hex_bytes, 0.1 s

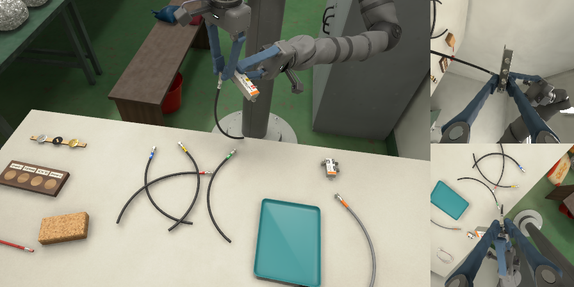R 3 457 574, -4 100 -3, -65 0 76, 10. L 37 475 593, -74 -25 -62, 39 -92 -9, 16. Camera 753, -3 78 62, 100 4 0

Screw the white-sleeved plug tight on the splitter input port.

800800800800800800FFF7FA80B8018068038D4FF0
